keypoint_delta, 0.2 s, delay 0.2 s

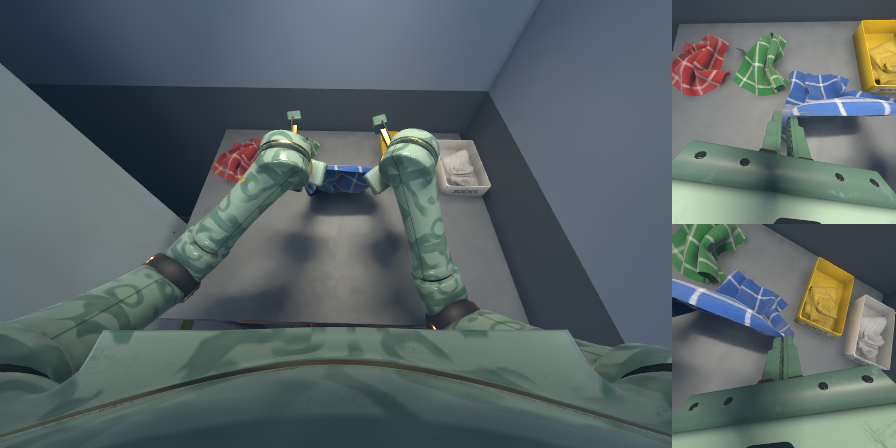R 115 414 380, 2 79 61, 81 -37 46, 2. L -76 413 384, 1 78 63, 97 15 -21, 9. Base. Head 0 60. Camera 1385, 0 87 50, 100 0 0

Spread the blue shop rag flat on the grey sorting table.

R504494499508493509501496503 L502491502498497504506498503 B500500500
